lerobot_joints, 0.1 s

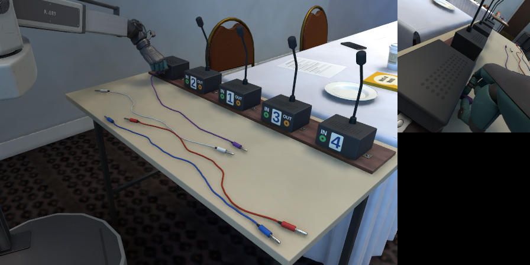R joints -47 73 251 -38 -82 126, 622 428 33, 19 7 -98, 39 -92 0, 0, tips 13 37 105, 19 57 104, 7 33 70, -8 29 64, -17 31 57. Torso joints 697. Base. Camera 244 -1013 549, 32 81 -49, 93 -37 -1
{"j1.pos": -46.7, "j2.pos": 73.2, "j3.pos": 251.1, "j4.pos": -38.4, "j5.pos": -82.5, "j6.pos": 126.2, "grip.pos": 0, "thumb_x.pos": 12.9, "thumb_y.pos": 37.4, "thumb_z.pos": 104.7, "index_x.pos": 19.0, "index_y.pos": 57.0, "index_z.pos": 103.9, "middle_x.pos": 7.1, "middle_y.pos": 32.8, "middle_z.pos": 70.1, "ring_x.pos": -7.6, "ring_y.pos": 28.7, "ring_z.pos": 64.2, "little_x.pos": -17.0, "little_y.pos": 31.0, "little_z.pos": 56.6, "t1.pos": 696.9, "forward.pos": 0.0, "left.pos": 0.0, "turn_left.pos": 0.0}

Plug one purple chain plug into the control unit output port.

{"j1.pos": -46.3, "j2.pos": 73.4, "j3.pos": 258.4, "j4.pos": -38.2, "j5.pos": -82.3, "j6.pos": 125.2, "grip.pos": 0, "thumb_x.pos": 19.8, "thumb_y.pos": 55.9, "thumb_z.pos": 90.4, "index_x.pos": 23.8, "index_y.pos": 37.6, "index_z.pos": 88.6, "middle_x.pos": 7.0, "middle_y.pos": 32.5, "middle_z.pos": 70.2, "ring_x.pos": -7.8, "ring_y.pos": 28.4, "ring_z.pos": 63.6, "little_x.pos": -16.6, "little_y.pos": 31.1, "little_z.pos": 57.3, "t1.pos": 696.9, "forward.pos": -0.2, "left.pos": -0.1, "turn_left.pos": 0.0}
